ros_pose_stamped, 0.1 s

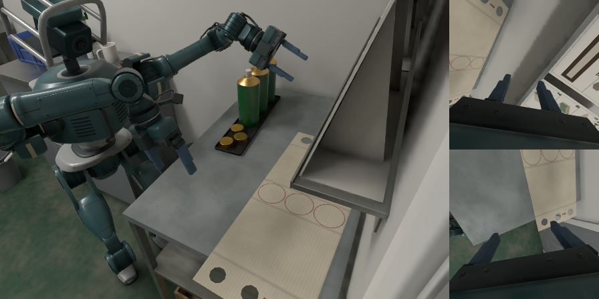R 518 1 207, 31 12 -94, 93 19 33, 105. L 557 409 319, 88 22 -42, 30 43 85, 55. Base. Camera 983 -248 656, -59 52 -63, 70 72 -6
right_pose: {position: {x: 0.5175, y: 0.0006, z: 0.2068}, orientation: {x: 0.621, y: 0.766, z: 0.146, w: 0.082}}
right_gripper: {position: 0.1050}
left_pose: {position: {x: 0.5574, y: 0.4093, z: 0.3193}, orientation: {x: 0.395, y: 0.744, z: 0.361, w: 0.399}}
left_gripper: {position: 0.0547}
base: {forward: 0.0000, left: 0.0000, turn_left: 0.000}

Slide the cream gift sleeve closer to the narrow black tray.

right_pose: {position: {x: 0.5630, y: 0.0170, z: 0.1764}, orientation: {x: 0.744, y: 0.632, z: 0.210, w: 0.060}}
left_pose: {position: {x: 0.5578, y: 0.4140, z: 0.3536}, orientation: {x: 0.444, y: 0.600, z: 0.467, w: 0.473}}
base: {forward: 0.0000, left: 0.0002, turn_left: 0.000}
